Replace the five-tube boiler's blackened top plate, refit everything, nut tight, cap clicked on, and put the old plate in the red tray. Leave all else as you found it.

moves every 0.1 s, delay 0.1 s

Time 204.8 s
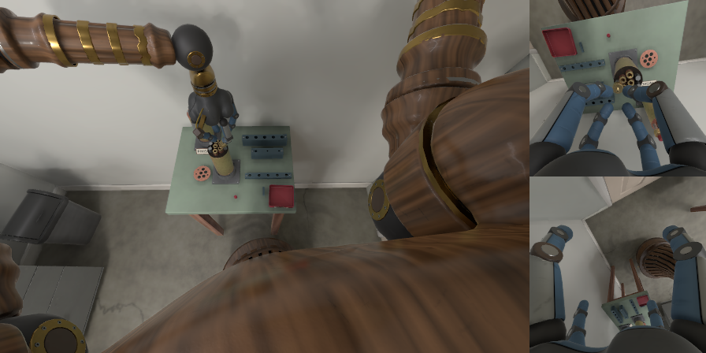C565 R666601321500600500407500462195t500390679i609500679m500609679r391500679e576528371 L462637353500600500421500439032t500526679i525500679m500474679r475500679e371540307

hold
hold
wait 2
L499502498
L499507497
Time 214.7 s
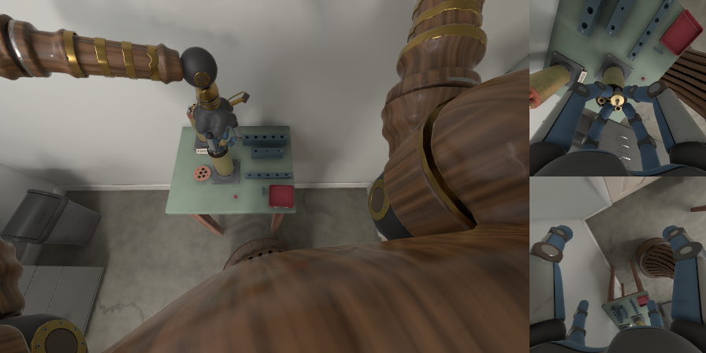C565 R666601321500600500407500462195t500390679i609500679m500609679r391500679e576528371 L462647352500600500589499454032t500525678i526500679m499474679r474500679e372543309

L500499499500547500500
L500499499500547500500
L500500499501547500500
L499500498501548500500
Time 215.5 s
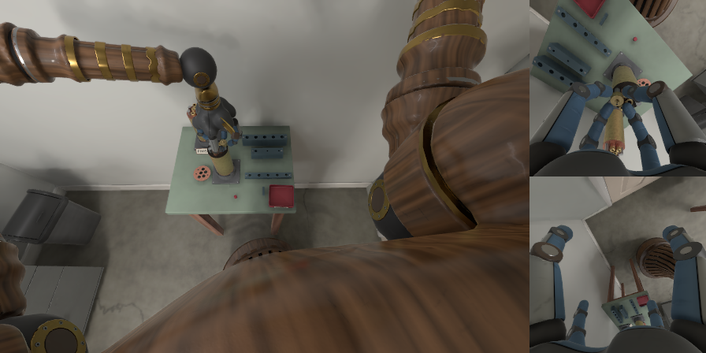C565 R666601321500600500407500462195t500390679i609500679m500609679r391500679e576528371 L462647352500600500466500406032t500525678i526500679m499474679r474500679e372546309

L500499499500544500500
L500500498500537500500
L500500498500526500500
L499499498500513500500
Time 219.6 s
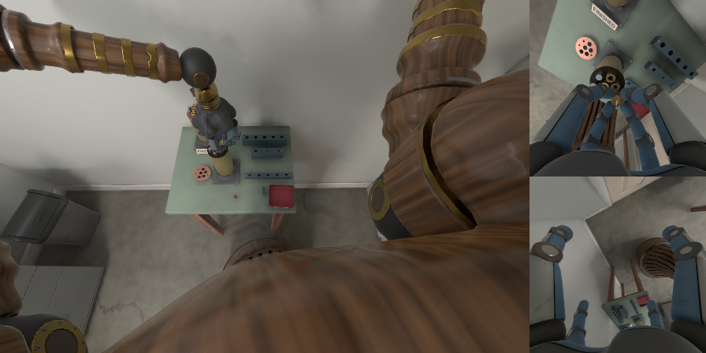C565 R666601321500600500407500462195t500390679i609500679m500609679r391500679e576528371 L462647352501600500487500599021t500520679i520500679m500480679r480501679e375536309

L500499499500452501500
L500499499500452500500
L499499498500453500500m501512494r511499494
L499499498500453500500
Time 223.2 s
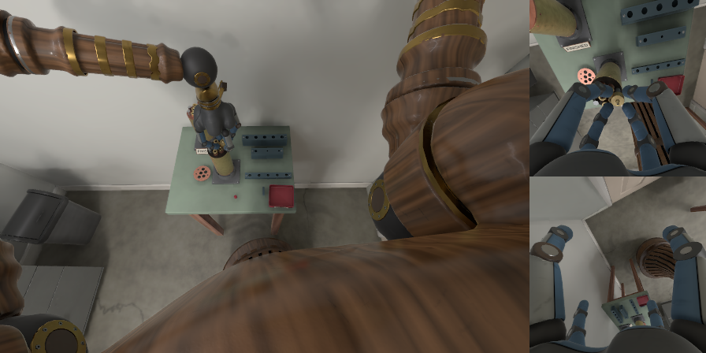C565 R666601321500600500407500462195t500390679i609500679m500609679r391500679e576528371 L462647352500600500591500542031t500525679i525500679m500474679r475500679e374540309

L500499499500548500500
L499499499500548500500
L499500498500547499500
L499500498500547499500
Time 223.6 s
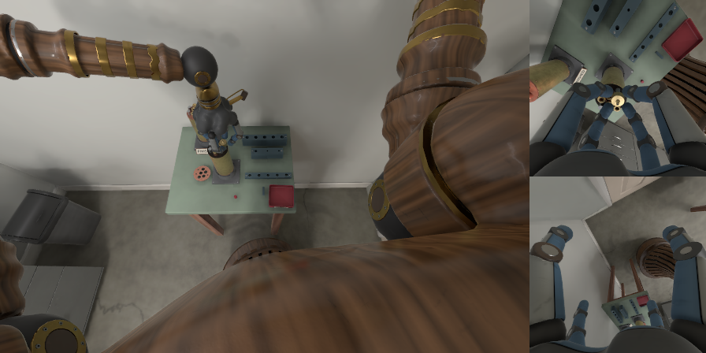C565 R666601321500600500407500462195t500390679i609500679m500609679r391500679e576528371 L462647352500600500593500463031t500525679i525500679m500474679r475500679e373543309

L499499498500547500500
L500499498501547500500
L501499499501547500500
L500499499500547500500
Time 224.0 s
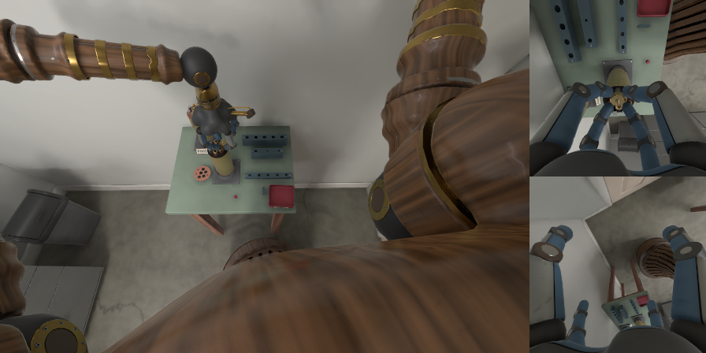C565 R666601321500600500407500462195t500390679i609500679m500609679r391500679e576528371 L462647352500600500545500411031t500525679i525500679m500474679r475500679e372544309

L499499499500548500500
L499500498500548500500
L499500498500547500500
L499499499500547500500
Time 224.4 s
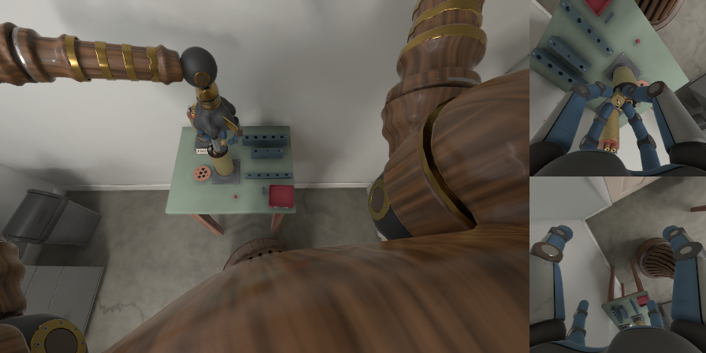C565 R666601321500600500407500462195t500390679i609500679m500609679r391500679e576528371 L462647352500600500475500403031t500525679i525500679m500474679r475500679e372546309

L499499499500547500500
L500500498500544500500
L500500498500537500500
L500499498500526500500
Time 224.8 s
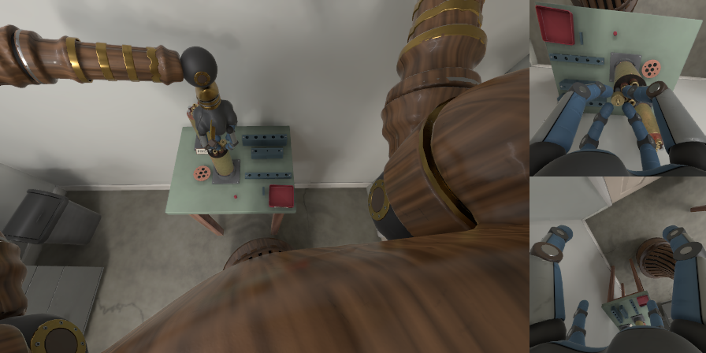C565 R666601321500600500407500462195t500390679i609500679m500609679r391500679e576528371 L462647352500600500427500431031t500525679i525500679m500474679r475500679e372547309

L499499499500513500500
hold
hold
hold
hold
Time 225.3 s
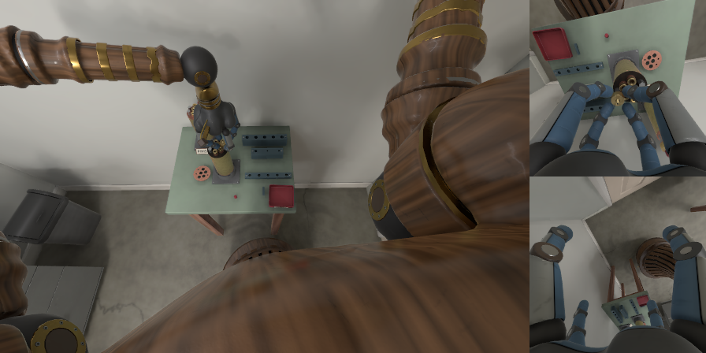C565 R666601321500600500407500462195t500390679i609500679m500609679r391500679e576528371 L462647352500600499420500440031t500525679i525500679m500474679r475500679e372547309

L500499498501499500500t500495500i495500500m500506500r505500500
L500499498501498500500
L499499498500497500500t500495500i494500500m500506499r505500500
Lt500500499i494500500m500507499r506500500
L499500499500498500500t500498499i496500498m500505498r504500498
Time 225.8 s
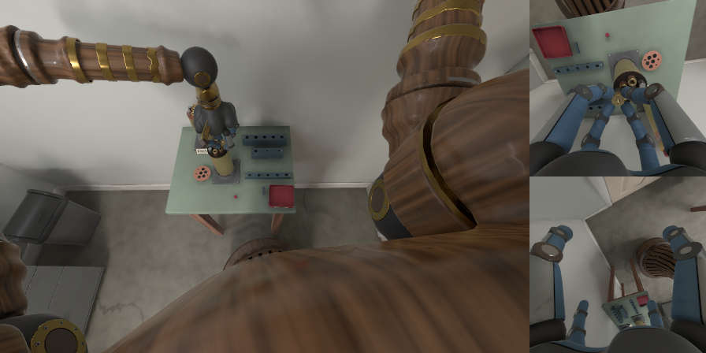C565 R666601321500600500407500462195t500390679i609500679m500609679r391500679e576528371 L462647352500600500422500438023t500522679i521500680m500479680r478500680e372547309

L500500499500497500500t500494497i492500495m500509495r508500495
L500500498500497500500t500490496i488500493m500511493r511499493
L499499498500496500500i488500493m500512493r512500493
L499499498500486500500
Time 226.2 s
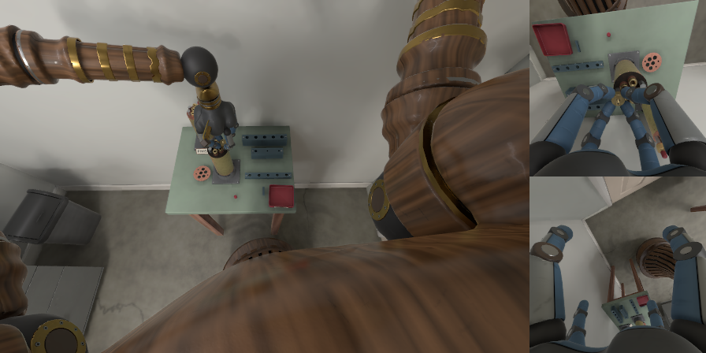C565 R666601321500600500407500462195t500390679i609500679m500609679r391500679e576528371 L462647352500600500425500434021t500521679i520500679m500480679r480500679e372547309

L499499499500474500500
L500499499501463500500i488499494m499512494
L500499498501456500500
L500499498500454500500
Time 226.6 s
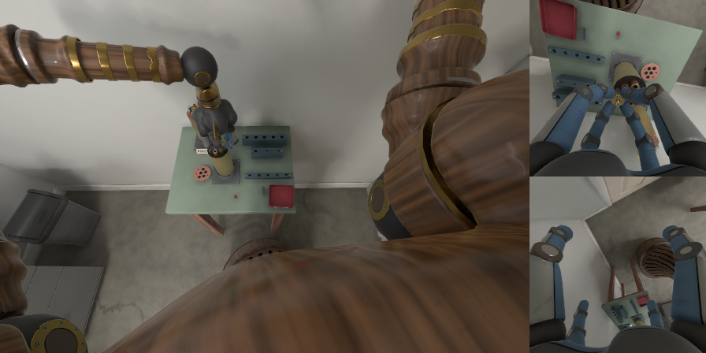C565 R666601321500600500407500462195t500390679i609500679m500609679r391500679e576528371 L462647352500600500460500408020t500520679i520500679m501480679r480500678e372546309

L499499499500453499500
L499499499500452499500
L499499498500452500500
L500499498500453500500t500492496m498512494r511502495
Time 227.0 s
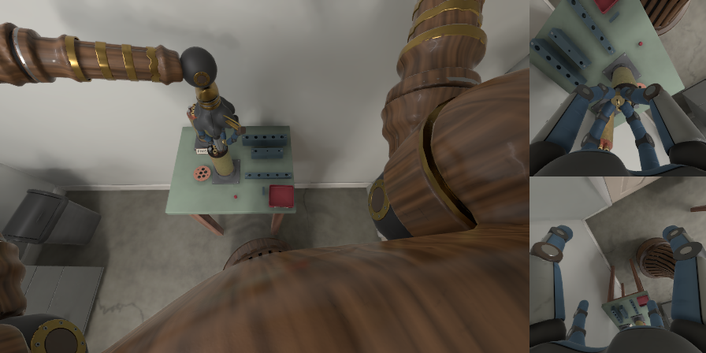C565 R666601321500600500407500462195t500390679i609500679m500609679r391500679e576528371 L462647352500600500539500408020t500520679i520500679m501480679r480500678e372545309

L500499499500453500500
L499499499500453500500e505494502
L499499498500453500500
L500499498500453500500
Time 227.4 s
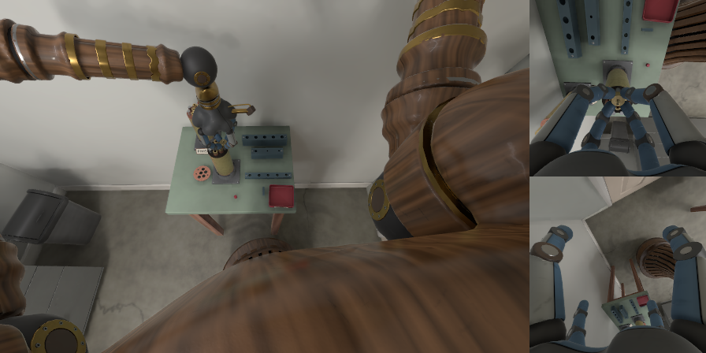C565 R666601321500600500407500462195t500390679i609500679m500609679r391500679e576528371 L462647352500600500590500456020t500520679i520500679m500480679r480500679e373542309

L499499498500452500500
L499499499500452500500
L500499499500453500500
L500499498500453500500
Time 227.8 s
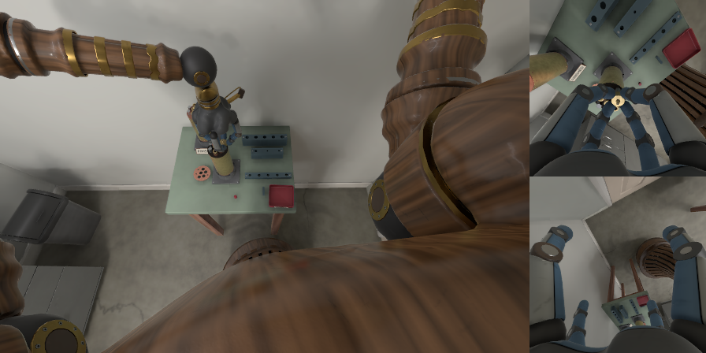C565 R666601321500600500407500462195t500390679i609500679m500609679r391500679e576528371 L462647352500600500597500526020t500520679i520500679m500480679r480500679e374540309

L500499498500453500500
L499499499500453501500
L499499499500452501500
L500499498500452500500
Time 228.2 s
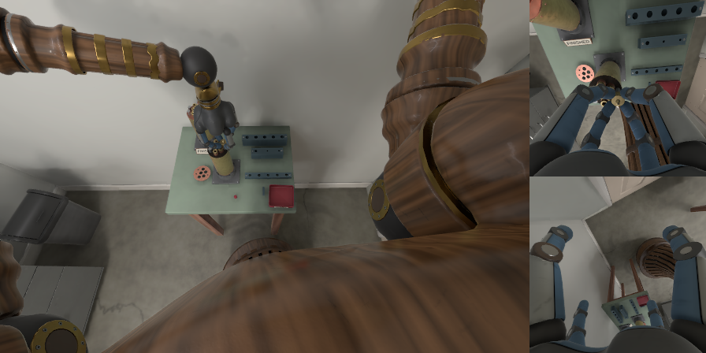C565 R666601321500600500407500462195t500390679i609500679m500609679r391500679e576528371 L462647352500600500563500578020t500520679i520500679m500480679r480500679e375538310

L500499498500453500500
L499499499500453500500
L499499499500453500500
L500499499500453500500
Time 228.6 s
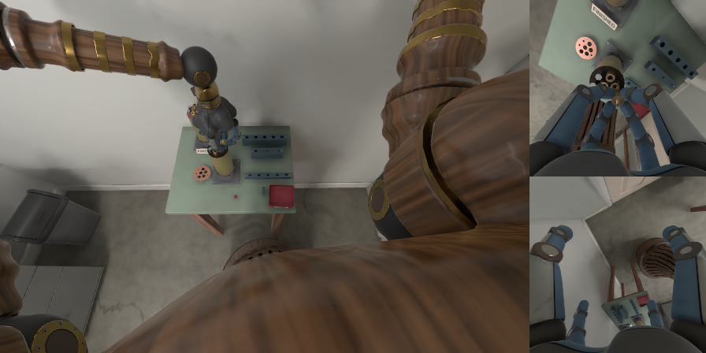C565 R666601321500600500407500462195t500390679i609500679m500609679r391500679e576528371 L462647352500600500487500599020t500520679i520500679m500480679r480500679e376535309

L500499498500452500500
L499499498500452500500
L499500498500453500500
L500499499500453500500
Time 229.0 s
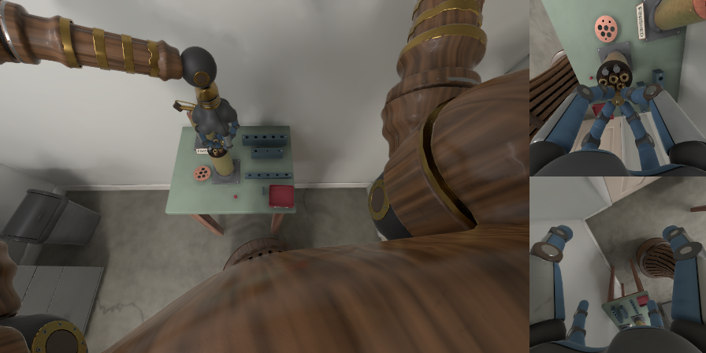C565 R666601321500600500407500462195t500390679i609500679m500609679r391500679e576528371 L462647352501600500430500572020t500520679i520500679m500480679r480500679e377532309

L500499499499453500500
L499500498499456500500
L499499498500462500500
L499499499500473500500i489499494r512503494
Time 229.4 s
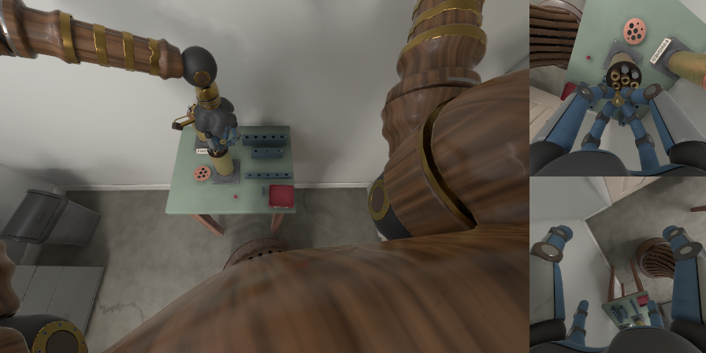C565 R666601321500600500407500462195t500390679i609500679m500609679r391500679e576528371 L462647352500600500401500512020t500520679i520500679m500480679r480500679e379528309

L499500499500488500500
hold
L500499498500500500500
hold
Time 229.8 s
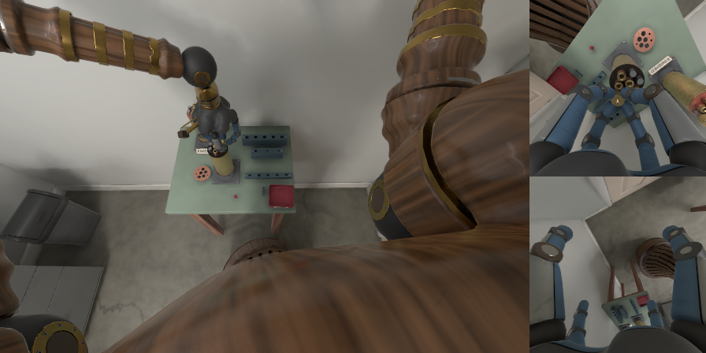C565 R666601321500600500407500462195t500390679i609500679m500609679r391500679e576528371 L462647352500600500400500495020t500520679i520500679m500480679r480501679e380528310

hold
L499499498500501500500t500495498i494499497m500506497r506501497
L499499498500502500500t500499500i499500500m500501500r501500500
L499499499500503500500t500501500i501500500m500499500r499500500
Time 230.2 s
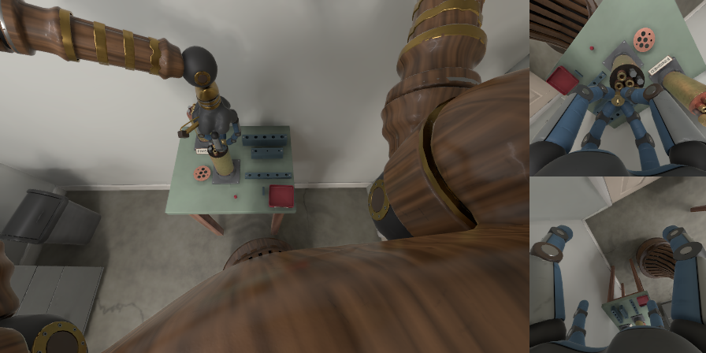C565 R666601321500600500407500462195t500390679i609500679m500609679r391500679e576528371 L462647352500600500400500497022t500521679i521500679m500479680r479501679e380528310

Lt500502500i501500500m500499500r498500500
L500500498500502500500t500502499i502500499m500498499r498500499
L500500498500503500500t500503499i502500499m500497499r497500499
Lt500503500i503500500m500496500r497500500
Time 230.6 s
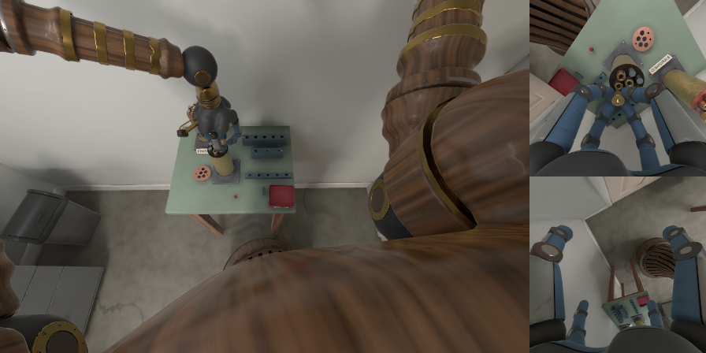C565 R666601321500600500407500462195t500390679i609500679m500609679r391500679e576528371 L462647352500600499400500500027t500524678i523500678m500477679r477501678e380528310

L499499499501504500500i503500500
L499499499501514500500m500498500
L499499498500526500500
L499499498500537499500
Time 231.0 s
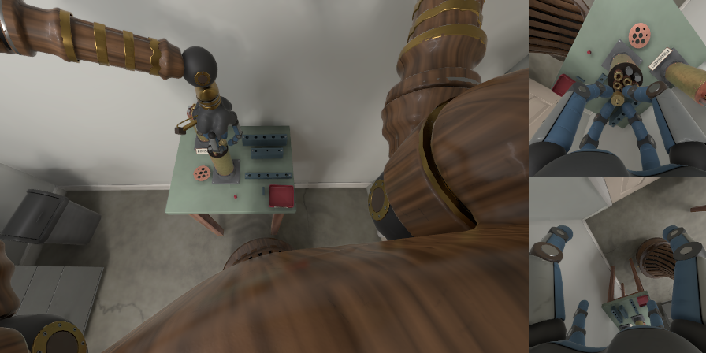C565 R666601321500600500407500462195t500390679i609500679m500609679r391500679e576528371 L462647352500600500404500528031t500526679i525500678m500475679r475501679e379529310

L500499499500544499500r499499500
L499499499500547500500
L499500498500547500500
L500499498501547500500
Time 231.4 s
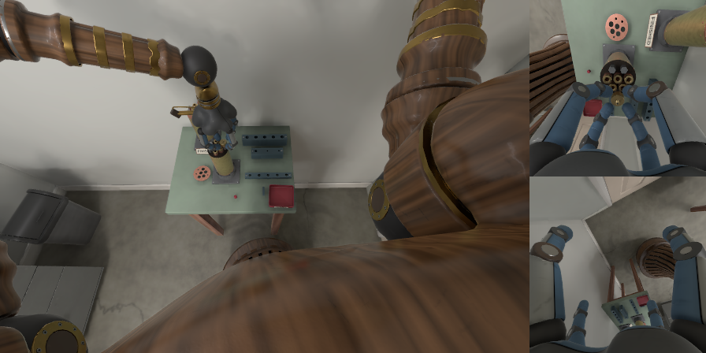C565 R666601321500600500407500462195t500390679i609500679m500609679r391500679e576528371 L462647352500600499446501584032t500526679i525500679m500475679r474500679e377533309

L500499499501547500500
L499499498500547500500
L499500498500548500500
L499500499501548500500
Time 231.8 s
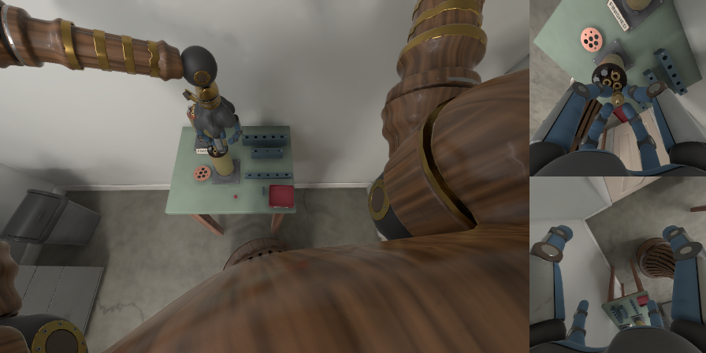C565 R666601321500600500407500462195t500390679i609500679m500609679r391500679e576528371 L462647352500600500506500600032t500526679i525500679m500475679r474500679e376536309

L499499499501547500500
L500499498500547500500
L500499498500547499500
L499500498500547499500
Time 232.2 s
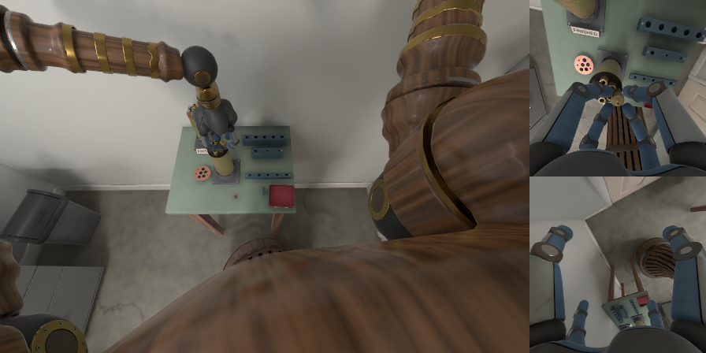C565 R666601321500600500407500462195t500390679i609500679m500609679r391500679e576528371 L462647352500600500570500571032t500526679i525500679m500475679r474500679e374539309

L499500498500547500500
L499499499500547500500
L500499499501547500500
L500499499501548500500
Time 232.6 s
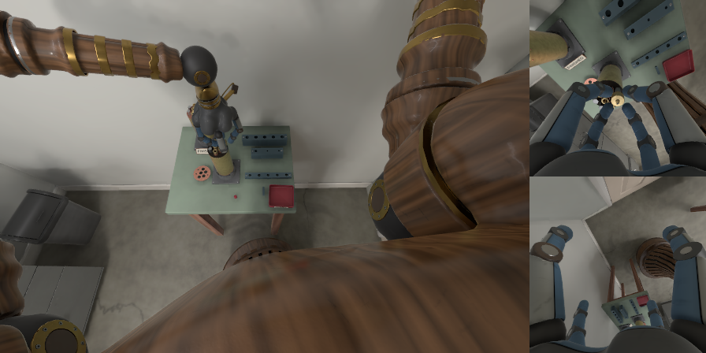C565 R666601321500600500407500462195t500390679i609500679m500609679r391500679e576528371 L462647352500600500600500507032t500526679i525500679m500475679r474500679e373541309

L499499498500548500500
L499499498500547500500
L499500498500547500500
L499500499500547500500
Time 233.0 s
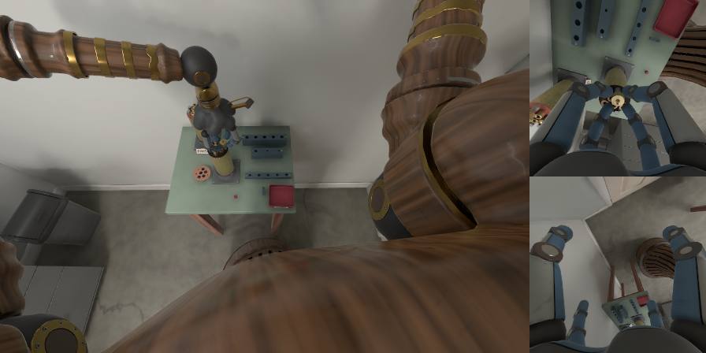C565 R666601321500600500407500462195t500390679i609500679m500609679r391500679e576528371 L462647352500600500579500439032t500526679i525500679m500475679r474500679e373543309

L500499499500547500500
L500499498500547500500
L500499498500547500500
L499500499500548499500
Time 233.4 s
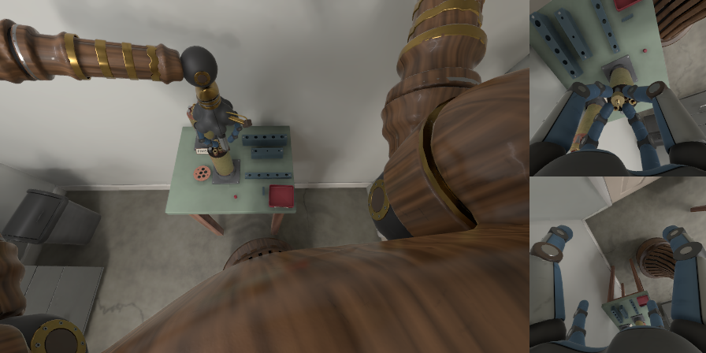C565 R666601321500600500407500462195t500390679i609500679m500609679r391500679e576528371 L462647352500600500511500401032t500526679i525500679m500475679r474500679e372544309

L499500499500548500500
L499499498500547500500
L500499498500547500500
L500499499501544500500
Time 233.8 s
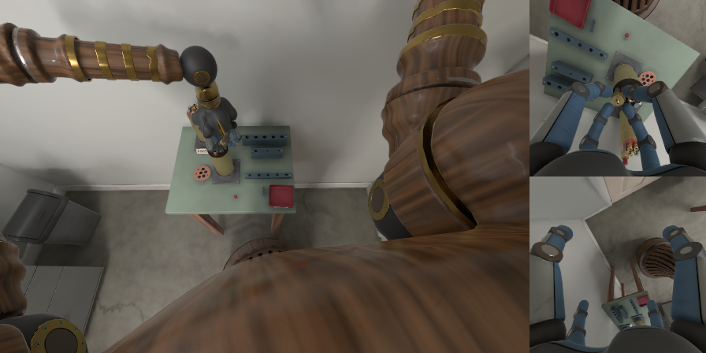C565 R666601321500600500407500462195t500390679i609500679m500609679r391500679e576528371 L462647352500600500450500413032t500526679i525500679m500475679r474500679e372546309

L500499499501537500500
L499500498500526500500
L499500498500513500500
L499499498500503500500
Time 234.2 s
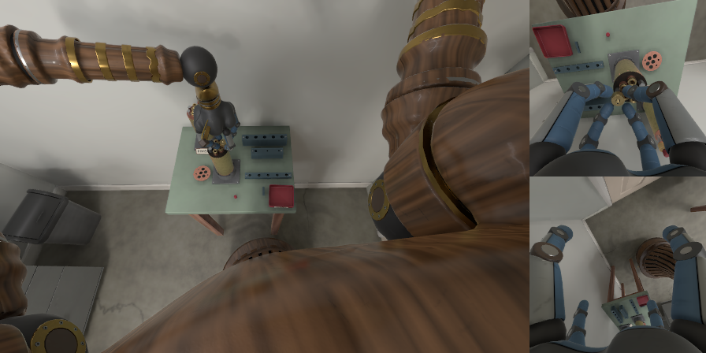C565 R666601321500600500407500462195t500390679i609500679m500609679r391500679e576528371 L462647352500600500420500441032t500526679i525500679m500475679r474500679e371547309

hold
hold
hold
L500500499500499500500t500495500i496500500m500505500r505500500
L500500499500498500500
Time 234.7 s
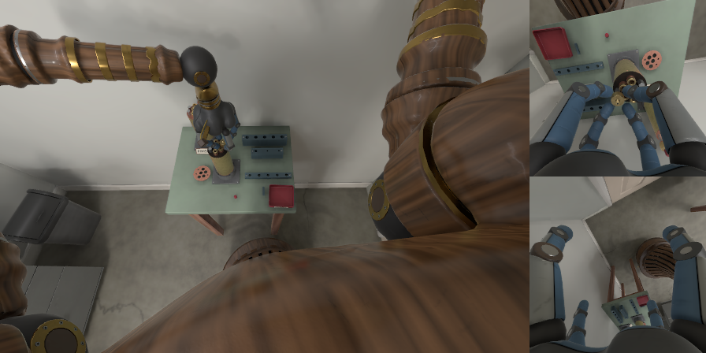C565 R666601321500600500407500462195t500390679i609500679m500609679r391500679e576528371 L462647352500600500420500440031t500526679i525500679m500475679r474500679e372547309

L499499498500498500500t500494500i496500500r505500500
L499499498500498500500t500494500i495500500m500505500r506500500
L499499499500497500500t500499500m500501500r506500500
Lt500498499i499501500m500502499r502500499
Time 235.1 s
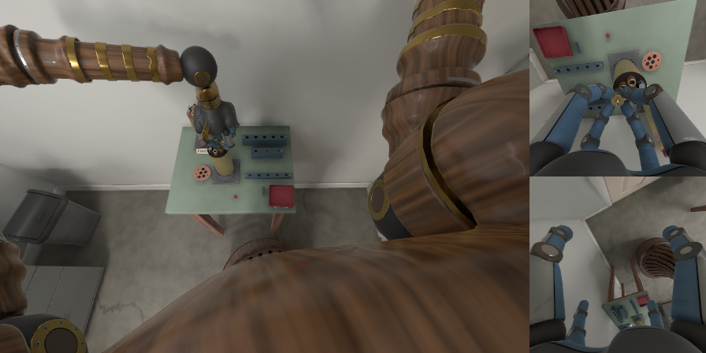C565 R666601321500600500407500462195t500390679i609500679m500609679r391500679e576528371 L462647352500600500423500437022t500520680i521499680m500478680r480499680e372547309

L500500499500498500500t500495497i495500497m500507496r506501496
L500500498500496500500t500491495i490500494m500511494r510501493
L499499498500486500500t500490495i488500493m499513493r512501493
L499499498501474500500
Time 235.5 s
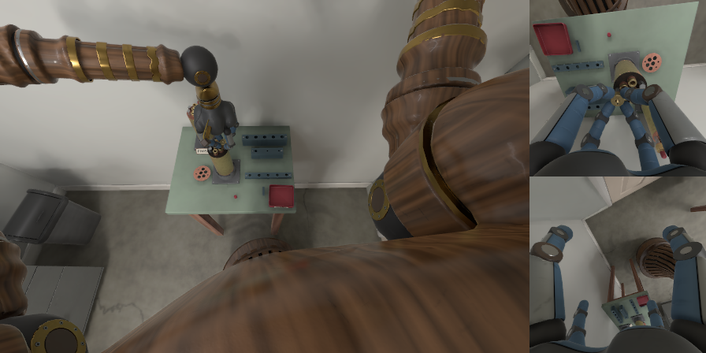C565 R666601321500600500407500462195t500390679i609500679m500609679r391500679e576528371 L462647352500600499427499432020t500519679i520500679m500479679r480499679e372547309

L500499499501463500500m499512494
L500499499500456500500
L499499498500453500500
L499499498500453500500
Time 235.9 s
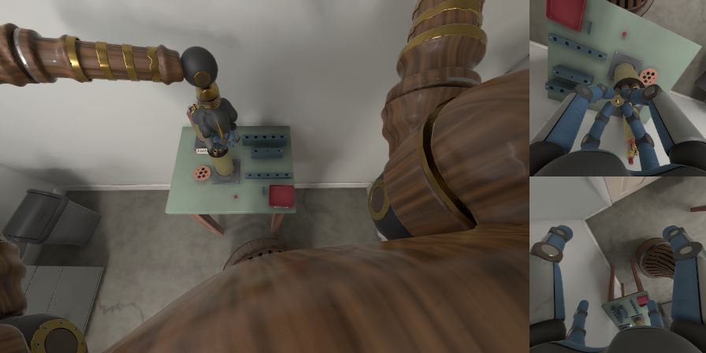C565 R666601321500600500407500462195t500390679i609500679m500609679r391500679e576528371 L462647352500600500485500401020t500519679i520500678m500480679r480500679e372545309

L499499499500453500500
L500499499500452500500
L500499499500452500500
L499499498500453500500
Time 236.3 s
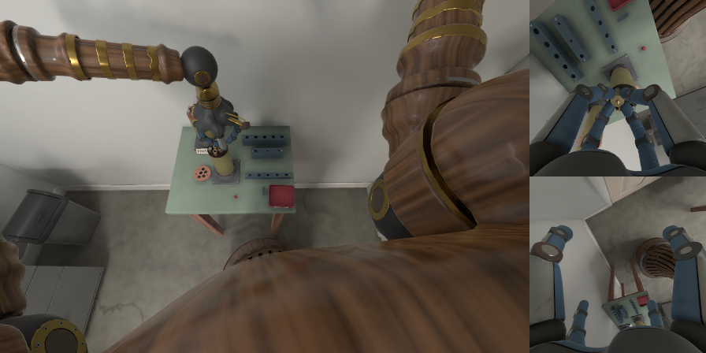C565 R666601321500600500407500462195t500390679i609500679m500609679r391500679e576528371 L462647352500600499547500411020t500519679i520500678m500480678r480500679e373544309

L499499498501453500500
L499499498501452500500
L500499499500452500500
L500499499500453500500
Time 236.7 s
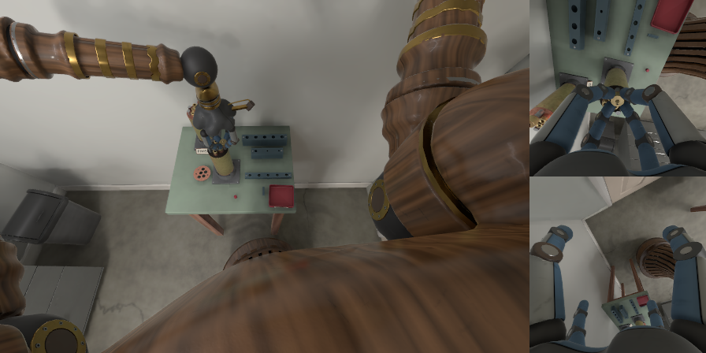C565 R666601321500600500407500462195t500390679i609500679m500609679r391500679e576528371 L462647352500600500593500464020t500519679i520500678m500480679r480500679e373542309

L499499498500453500500
L499499498500453500500
L499499498500453500500
L499499499500453500500
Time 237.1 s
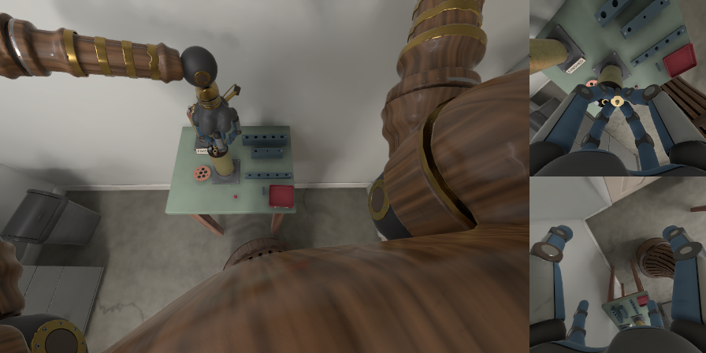C565 R666601321500600500407500462195t500390679i609500679m500609679r391500679e576528371 L462647352500600500590500543020t500519679i520500678m500480679r480500679e374541309

L499499499500452500500
L499499498500452500500
L500499498500453500500i490499494
L500499498500453500500
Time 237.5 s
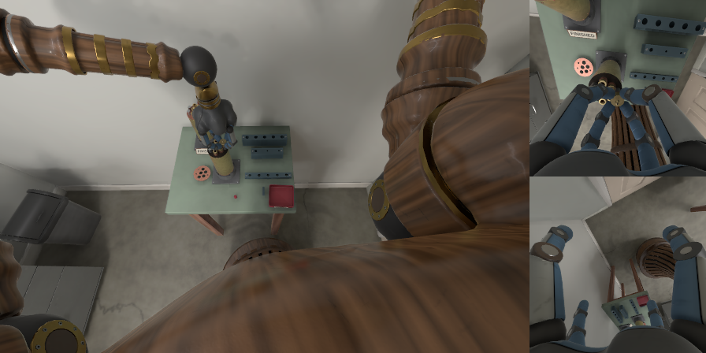C565 R666601321500600500407500462195t500390679i609500679m500609679r391500679e576528371 L462647352501600500539500592020t500519679i520500678m500480679r480500679e374538309

L499499498500453501500
L499499498500453501500
L500499499500452500500
L500499499500452500500
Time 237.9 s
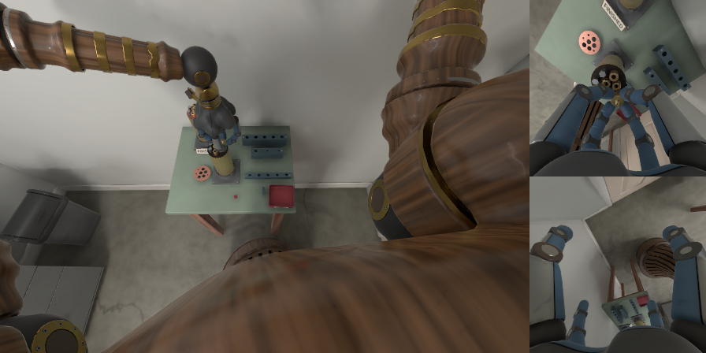C565 R666601321500600500407500462195t500390679i609500679m500609679r391500679e576528371 L462647352500600500469500595020t500519679i520499678m500480679r480500678e376536309

L499499498500453500500
L499499498500453500500
L500499498500453500500
L500499498500453500500
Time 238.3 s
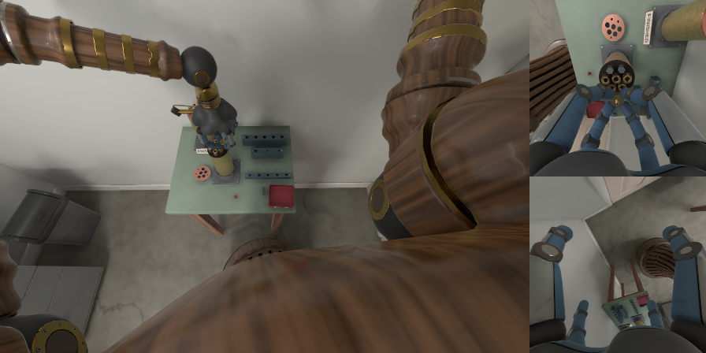C565 R666601321500600500407500462195t500390679i609500679m500609679r391500679e576528371 L462647352500600500414500551020t500519679i520499678m500480679r480500678e377532309

L499499499500456500500
L499499499500462500500
L499499498500473500500
L500499498500488500500
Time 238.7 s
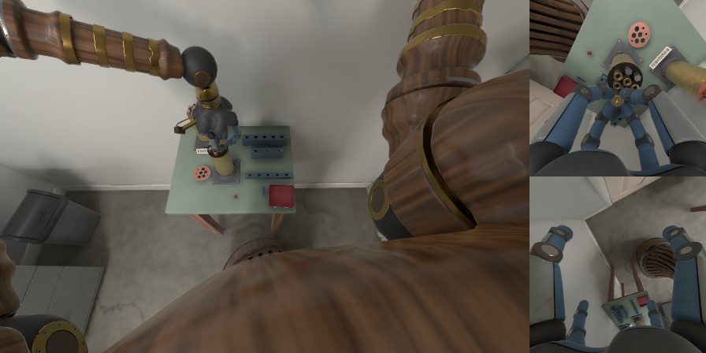C565 R666601321500600500407500462195t500390679i609500679m500609679r391500679e576528371 L462647352500600500400500497020t500519679i520499678m500480679r480500678e379529309

hold
hold
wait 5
L500498498t500495498i494500498m499507497r506501497
L500498498500501500500t500499500i499500500m500501500r501500500
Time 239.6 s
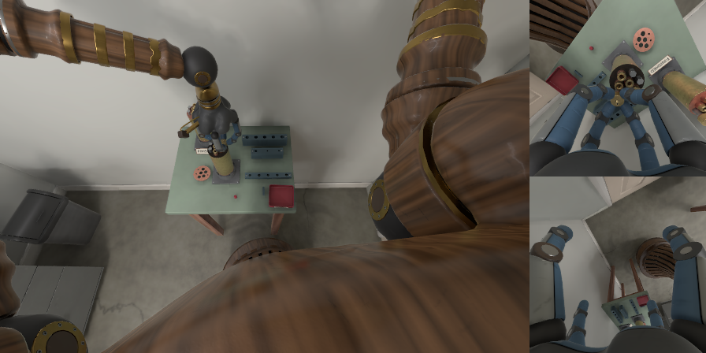C565 R666601321500600500407500462195t500390679i609500679m500609679r391500679e576528371 L462647352500600500400500495020t500519679i520499678m500480679r480500679e379529310

L500497498500502500500t500501500i501500500m500499500r499500500
L500497498500503499500t500501500i502500500m500498500r499500500
L500498498500503499500t500502499i502500499m500498499r498500499
L499498499500502500500t500502499i503500499m500497499r498500499
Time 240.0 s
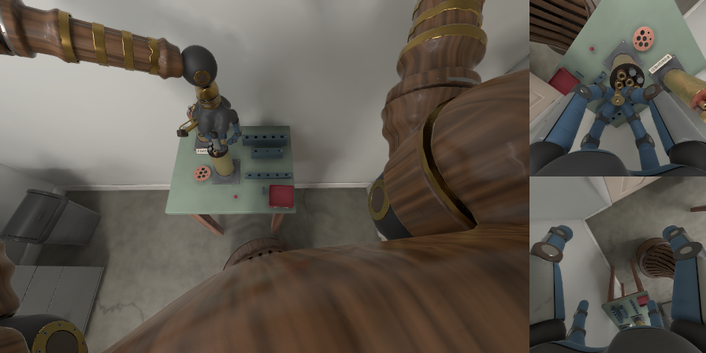C565 R666601321500600500407500462195t500390679i609500679m500609679r391500679e576528371 L463646352501600500400501499025t500522680i522500678m500478679r478500679e378529309

L499498499500502500500t500503499m500497500r496500499
L499498498500504500500i501500500r497500500
L499499498500514500500t500502500
L499499499500526500500i501500501
